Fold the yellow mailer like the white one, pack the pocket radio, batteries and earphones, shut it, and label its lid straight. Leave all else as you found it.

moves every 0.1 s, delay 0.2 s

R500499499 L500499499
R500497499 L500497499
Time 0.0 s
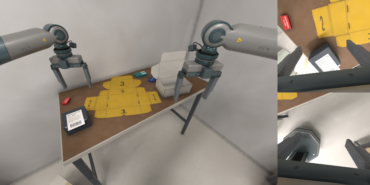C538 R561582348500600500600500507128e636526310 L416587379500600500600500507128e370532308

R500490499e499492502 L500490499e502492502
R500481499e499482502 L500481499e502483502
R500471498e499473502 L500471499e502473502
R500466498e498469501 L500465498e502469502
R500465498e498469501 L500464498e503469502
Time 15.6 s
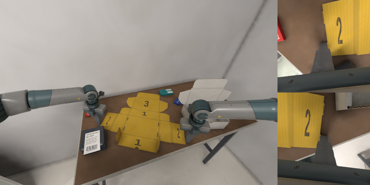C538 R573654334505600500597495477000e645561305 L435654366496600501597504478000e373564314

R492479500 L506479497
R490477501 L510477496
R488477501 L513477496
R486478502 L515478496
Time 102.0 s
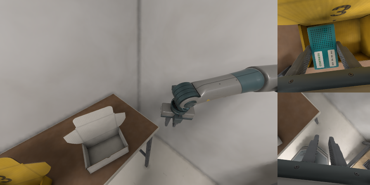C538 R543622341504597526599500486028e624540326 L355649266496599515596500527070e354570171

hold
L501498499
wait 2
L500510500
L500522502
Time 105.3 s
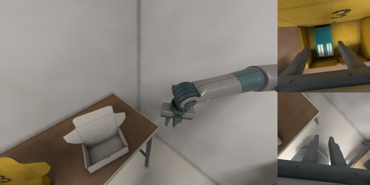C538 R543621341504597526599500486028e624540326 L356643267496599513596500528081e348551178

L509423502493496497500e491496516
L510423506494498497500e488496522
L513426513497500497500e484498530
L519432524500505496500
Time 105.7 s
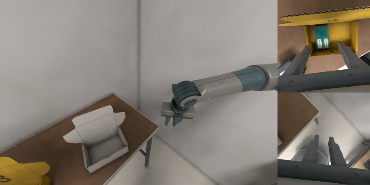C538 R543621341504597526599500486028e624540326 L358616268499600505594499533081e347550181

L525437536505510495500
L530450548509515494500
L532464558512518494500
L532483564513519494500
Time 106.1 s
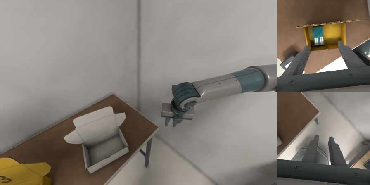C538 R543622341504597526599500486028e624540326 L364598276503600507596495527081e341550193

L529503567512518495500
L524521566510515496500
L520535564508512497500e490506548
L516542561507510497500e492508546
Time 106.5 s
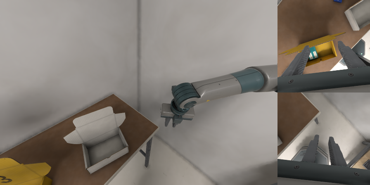C538 R543622341504597526599500486028e624540326 L373593296512598518599487506081e336551209

L515546560507509497500
L514547559507509497500
L515548558506509498500
L517548556505508499500
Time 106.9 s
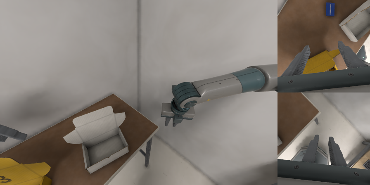C538 R543621341504597526599500486028e624540325 L378605316518595523598483493081e334553224

L520549554502507501500
L523550551499506503500
L527552547496505506500e511520575
L532552543493504508500e517522580
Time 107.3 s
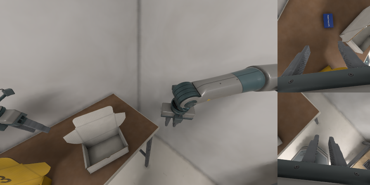C538 R543621341504597526599500486028e624540325 L385623337522595524597482482081e334558243

L536552539490503510500
L538551535488502512500
L539551533487501513500
L536545529488500513500
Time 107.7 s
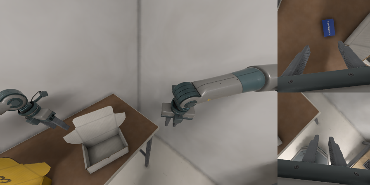C538 R543621340504597526599500486028e624539325 L395640350514598514597489480081e341565269

L530537523490500511500
L521525515493500507500
L512513507497500504500
hold
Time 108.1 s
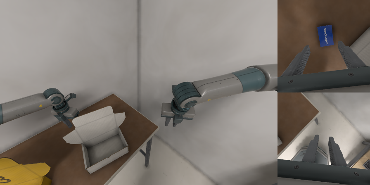C538 R543621340504597526599500486028e624539324 L405654358501600501598499480081e353572290

hold
hold
hold
hold
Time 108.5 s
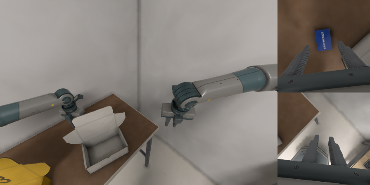C538 R543621340504597526599500486028e624539325 L407655359500600500598500480081e355573293

L500499500e502492505
Le502484507
Le502478508
Le503477509
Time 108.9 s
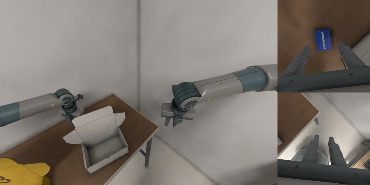C538 R543621340504597526599500486028e624539325 L406655359500600500598500480081e355571293

Le503477508
hold
Le503487506
hold
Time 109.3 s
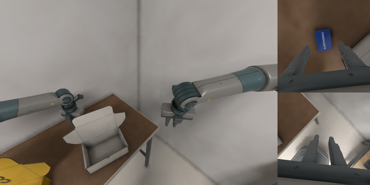C538 R543621340504597526599500486028e624539325 L406655359500600500598500480081e355564295

hold
hold
hold
L501508499500500500504
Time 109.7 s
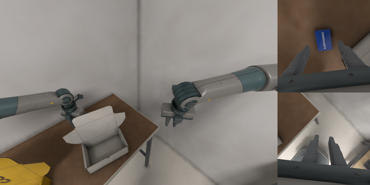C538 R543621340504597526599500486028e624539325 L406655359500600500598500480081e355561295

L501517499
L501527498
L500532498
L500534498
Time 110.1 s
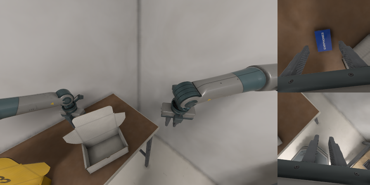C538 R543621340504597526599500486028e624539325 L407659359500600500598500480085e356564296

L500533499
L500528499
L501522499
L501514499
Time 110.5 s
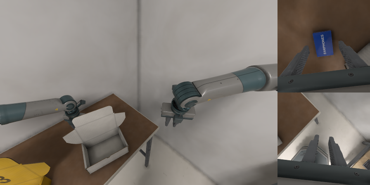C538 R543621340504597526599500486028e624539325 L406669359500600500598500480085e358569297

hold
hold
hold
hold
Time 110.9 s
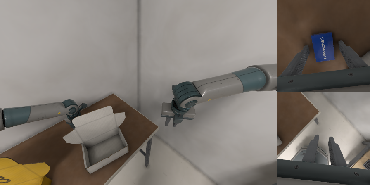C538 R543621340504597526599500486028e624539325 L407674359500600500598500480085e358571298

hold
L500499499500500500467
hold
hold
hold
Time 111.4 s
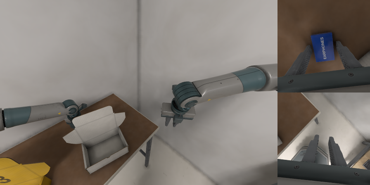C538 R543621340504597526599500486028e624539325 L406674359500600500598500480054e358571298

hold
L500499499500500500497
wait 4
L500499498
hold
hold
hold
L501487499
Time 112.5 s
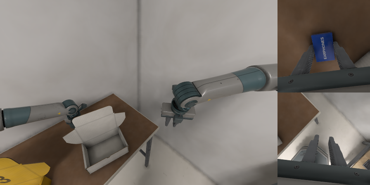C538 R543621340504597526599500486028e624539325 L406674359500600500598500480054e358571297

L501474500
L504454504500498500500
L506440507500496500500
L509429511500493500500e502468507
L511424512500492500500e504464509
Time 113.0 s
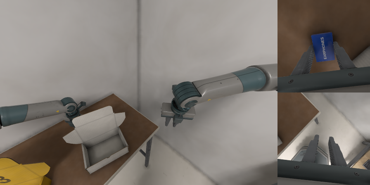C538 R543621340504597526599500486028e624539325 L407665359500600500598500481054e357566297

L515422513500491500500
L518423511500492500500
L523423509499492500500
L527424507499492500500
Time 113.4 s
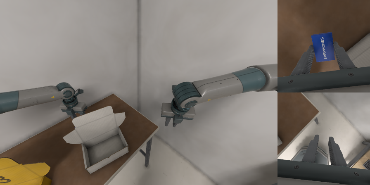C538 R543621340504597526599500486028e624539325 L410641364500600501599500490054e358555299

L532426505499492500500
L535427504500492500500e521465519
L536429503500492500500e523462518
L535432502500492500500
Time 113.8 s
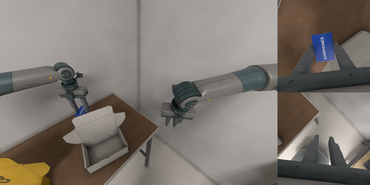C538 R543621340504597526599500486028e624539325 L419617366500600500600500499054e363544304

L529443501500493500500
L523456500500495500500
L514473500
hold
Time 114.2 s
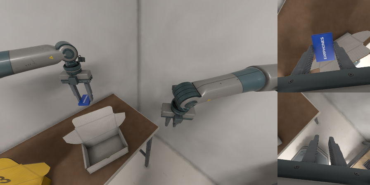C538 R543621340504597526599500486028e624539325 L429597367500600500600500508054e369533308

hold
hold
hold
L500499498
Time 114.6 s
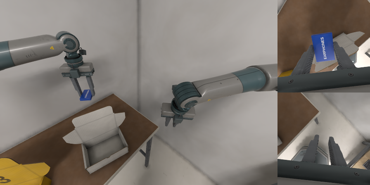C538 R543621340504597526599500486028e624539324 L432592368500600500600500509054e371532309

hold
hold
L500499498
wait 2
B498501500
B493505501
B486511503
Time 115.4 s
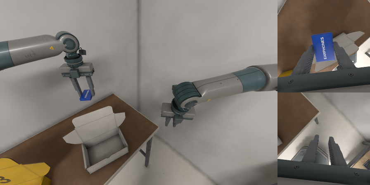C538 R543621340504597526599500486028e624539324 L432592367500600500600500509054e370532308

B477517506
B469523508
B462528510
B456533510
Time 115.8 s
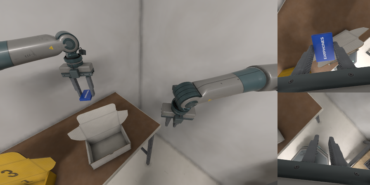C538 R543621339503597526599500486028e625539325 L432592366500600500600500509054e371532309

B451536512
B447539513
B445541514
B442543514
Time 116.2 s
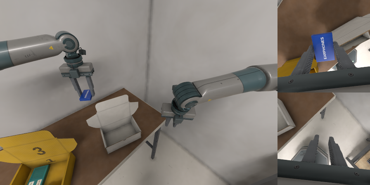C538 R543621340504597526599500486028e626539326 L432592367500600500600500509054e372532311

B441543514
B441543514
B443542514
B445540514
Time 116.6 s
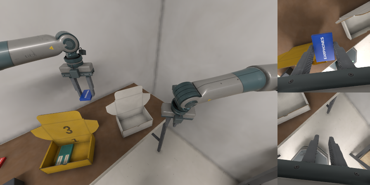C538 R543621340504597526599500486028e627539327 L432592367500600500600500509054e373532312

B449537513
B454534512
B460530510
B466526508
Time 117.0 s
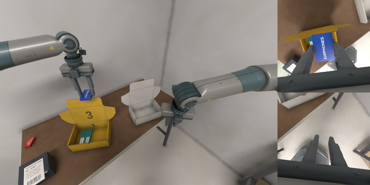C538 R543621341504596526599500486028e624539325 L432592368500600500600500509054e371532309

B473520506
B480515505
B488508503
hold
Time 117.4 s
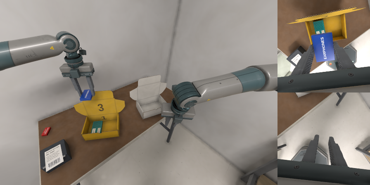C538 R544621341504596526599500486028e625539326 L432592368500600500600500509054e371532310

hold
hold
hold
hold
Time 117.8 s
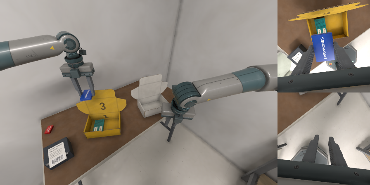C538 R543621340504597526599500486028e623539324 L432593367500600500600500509054e370532308

hold
hold
hold
hold
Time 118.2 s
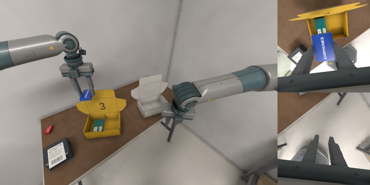C538 R543621340504596526599500486028e624539325 L432592367500600500600500509054e370532309

L505512500
L510525500
L516544501500499500500
L520556502
